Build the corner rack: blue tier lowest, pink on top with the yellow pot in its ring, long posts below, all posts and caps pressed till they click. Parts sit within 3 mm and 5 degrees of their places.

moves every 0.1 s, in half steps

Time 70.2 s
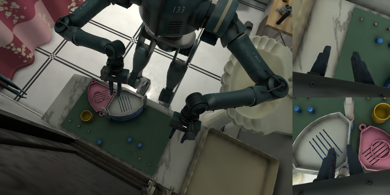C570 R469685319492587451401500516022e416658389 L538688271482588456407500537041e621644313

R421516515500492500500
R416532537500492500500
R415542546502494499500
R420550546502494499500
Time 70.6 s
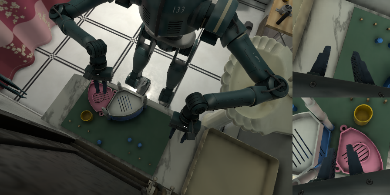C570 R454690324495587451401500511022e407658408 L538688271482588456407499537041e621644313

R423558543502494499500
R426566541502494499500
R431568537
R445560529501496502500
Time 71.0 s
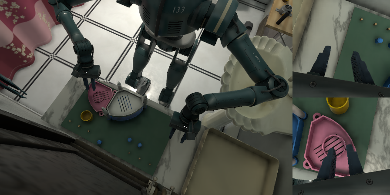C570 R437703334497588452400500506022e404656428 L538688271482588456407499537041e621644313

R461546520
R479526512
R493508503
hold
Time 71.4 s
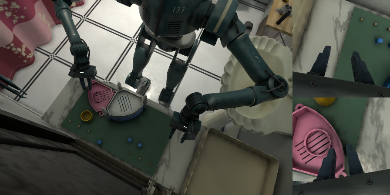C570 R430711338497588452400500505022e403655433 L538688271482588456407499537041e621644313

hold
R500516500
R502530499
R502532499
